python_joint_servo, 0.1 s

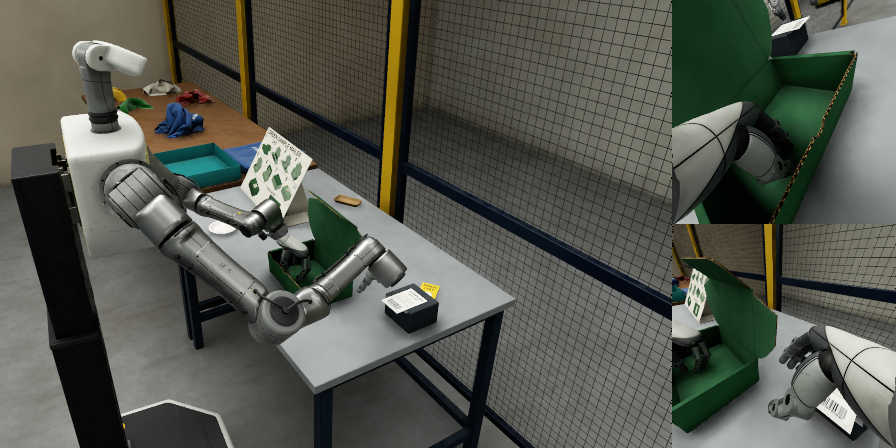R joints 32 41 -27 86 86 -57 -3, 668 -207 135, -22 51 -83, 85 52 9, 59, tips 12 13 134, 25 89 135, 6 89 135, -11 89 132. L joints 27 32 -57 104 27 -60 38, 546 65 19, -15 -7 -99, -86 51 9, 16, tips 16 -34 135, 26 -66 136, 7 -66 134, -11 -43 72. Torso joints 820. Base. Camera -29 -1387 1063, 39 79 -48, 90 -44 2
right.servo_j([0.559, 0.720, -0.476, 1.502, 1.502, -1.002, -0.051])
right.gripper.move(0.059)
right.move_thumb(0.012, 0.013, 0.134)
right.move_index(0.025, 0.089, 0.135)
right.move_middle(0.006, 0.089, 0.135)
right.move_ring(-0.011, 0.089, 0.132)
left.servo_j([0.464, 0.555, -0.990, 1.819, 0.466, -1.047, 0.666])
left.gripper.move(0.016)
left.move_thumb(0.016, -0.034, 0.135)
left.move_index(0.026, -0.066, 0.136)
left.move_middle(0.007, -0.066, 0.134)
left.move_ring(-0.011, -0.043, 0.072)
torso.move(0.820)
base.move(0.000, 0.000, 0.000)

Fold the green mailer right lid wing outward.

right.servo_j([0.629, 0.648, -0.511, 1.393, 1.472, -0.989, -0.070])
right.move_thumb(0.012, 0.014, 0.134)
right.move_index(0.025, 0.088, 0.135)
right.move_middle(0.006, 0.088, 0.135)
right.move_ring(-0.011, 0.090, 0.132)
left.servo_j([0.464, 0.551, -0.996, 1.795, 0.481, -1.035, 0.656])
left.gripper.move(0.030)
left.move_index(0.026, -0.068, 0.136)
left.move_middle(0.008, -0.093, 0.142)
